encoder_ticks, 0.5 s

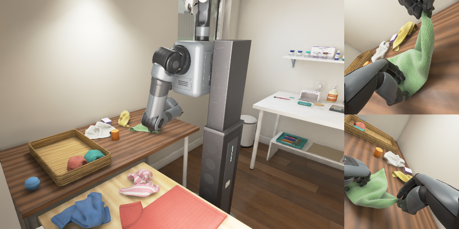R joints 10 40 -32 116 43 -61 -6, 505 -123 873, 1 2 -100, 66 75 2, 1, tips 16 41 122, 24 58 124, 6 60 124, -13 53 121. L joints 11 11 -70 91 -21 -93 105, 397 -17 760, 0 -1 -100, -85 -53 1, 28, tips 17 -25 123, 26 -69 125, 6 -69 124, -14 -68 121. Torso joints 722. Base. Camera -560 910 1378, 61 -70 -36, -75 -66 2
2160,2502,1685,3364,2542,1359,1981,1,16,41,122,24,58,124,6,60,124,-13,53,121,2179,2174,1248,3081,1806,988,3242,28,17,-25,123,26,-69,125,6,-69,124,-14,-68,121,722,0,0,2048

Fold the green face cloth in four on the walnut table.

2160,2502,1685,3364,2543,1358,1981,0,19,52,117,24,50,121,6,55,122,-13,53,121,2178,2174,1248,3078,1808,991,3242,0,19,-47,117,24,-58,121,6,-62,123,-14,-63,121,722,0,0,2048
